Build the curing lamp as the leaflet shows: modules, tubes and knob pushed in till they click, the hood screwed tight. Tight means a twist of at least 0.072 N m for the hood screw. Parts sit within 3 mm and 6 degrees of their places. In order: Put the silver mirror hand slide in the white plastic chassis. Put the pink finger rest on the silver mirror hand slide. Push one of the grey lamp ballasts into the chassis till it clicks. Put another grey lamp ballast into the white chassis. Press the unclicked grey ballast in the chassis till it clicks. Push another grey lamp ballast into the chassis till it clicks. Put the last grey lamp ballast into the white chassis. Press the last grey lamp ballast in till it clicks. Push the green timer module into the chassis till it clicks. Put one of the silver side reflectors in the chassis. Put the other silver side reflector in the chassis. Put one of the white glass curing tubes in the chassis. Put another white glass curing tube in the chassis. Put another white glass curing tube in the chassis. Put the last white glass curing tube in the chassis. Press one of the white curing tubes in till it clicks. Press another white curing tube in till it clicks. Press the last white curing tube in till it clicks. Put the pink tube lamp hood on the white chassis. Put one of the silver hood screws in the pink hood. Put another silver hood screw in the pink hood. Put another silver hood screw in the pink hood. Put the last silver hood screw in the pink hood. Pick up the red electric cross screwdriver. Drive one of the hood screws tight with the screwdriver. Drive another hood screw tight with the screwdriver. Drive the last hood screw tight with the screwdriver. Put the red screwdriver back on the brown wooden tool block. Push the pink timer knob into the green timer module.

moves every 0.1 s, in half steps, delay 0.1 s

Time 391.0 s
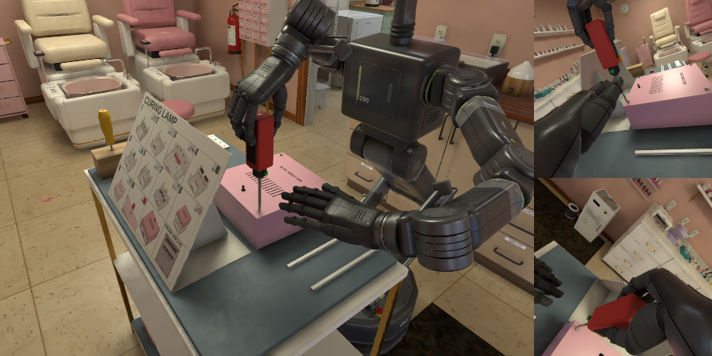C532 R499572403493600505423498437036t515520624i521571625m504572625r488569621l472567609e524542495 L533609378481585549580542457030t555396574i527356597m504346602r482355598l460378585e617585392

R501476506
R503476506
R501482506
hold
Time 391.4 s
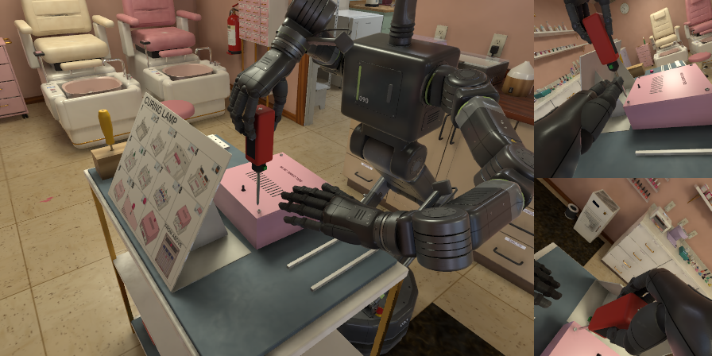C532 R499568403493600505423498436036t516520624i521571626m504572625r488569621l472567609e526540494 L533608378481585549580543457030t555396574i527356597m504346602r482355598l460378585e617585392

hold
R502496504
hold
hold
